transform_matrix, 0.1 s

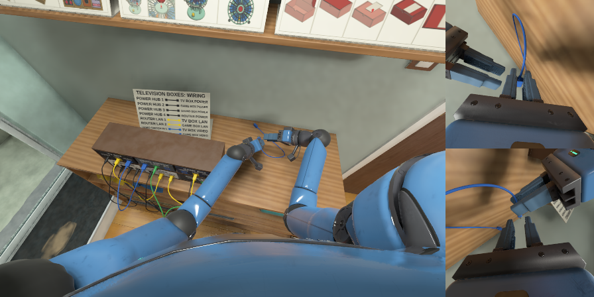R 544 -306 138, 54 63 -56, -9 71 70, 24. L 538 -269 105, 49 -66 -56, 13 70 -70, 17. Base. Camera 98 -12 833, 52 -9 -85, -17 -99 0
right matrix: -0.838 -0.089 0.538 0.544 0.328 0.707 0.627 -0.306 -0.436 0.702 -0.563 0.138; gripper: 0.024
left matrix: -0.859 0.131 0.494 0.538 -0.274 0.698 -0.661 -0.269 -0.432 -0.704 -0.564 0.105; gripper: 0.017
base: 0.000 0.000 0.000

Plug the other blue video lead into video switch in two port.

right matrix: -0.838 -0.088 0.538 0.542 0.326 0.710 0.624 -0.308 -0.437 0.699 -0.566 0.140; gripper: 0.021
left matrix: -0.862 0.127 0.491 0.542 -0.254 0.730 -0.635 -0.262 -0.439 -0.672 -0.597 0.115; gripper: 0.000
